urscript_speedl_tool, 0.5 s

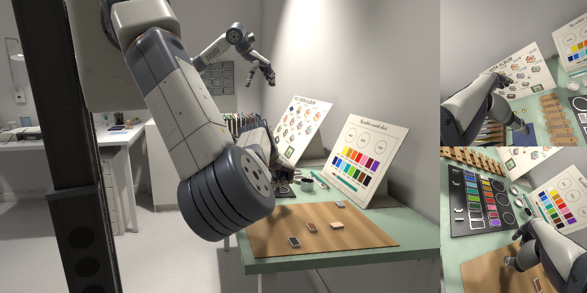R 146 346 695, 0 100 0, 67 0 74, 25, tips 15 19 124, 15 75 126, 6 44 74, -10 40 66, -22 39 60. L 169 50 1106, 0 100 0, -94 0 -34, 96, tips 15 12 123, 21 -106 124, 4 -106 125, -13 -107 122, -28 -104 102. Base. Camera 398, -1 28 96, 100 3 0

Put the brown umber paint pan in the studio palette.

speedl(in_tool([-0.136, -0.041, -0.001, 0.01, 0.00, -0.73]), a=5) # right
rq_move(188) # right
set_thumb([0.000, 0.000, 0.000]) # right
set_index([0.000, 0.000, 0.000]) # right
set_middle([0.000, 0.000, 0.000]) # right
set_ring([0.000, 0.000, 0.000]) # right
set_little([0.000, 0.000, 0.000]) # right
speedl(in_tool([0.000, 0.000, 0.000, 0.00, 0.00, 0.00]), a=5) # left
rq_move(0) # left
set_thumb([0.000, 0.000, 0.000]) # left
set_index([0.000, 0.000, 0.000]) # left
set_middle([0.000, 0.000, 0.000]) # left
set_ring([0.000, 0.000, 0.000]) # left
set_little([0.000, 0.000, 0.000]) # left
set_base([0.000, 0.000, 0.000])
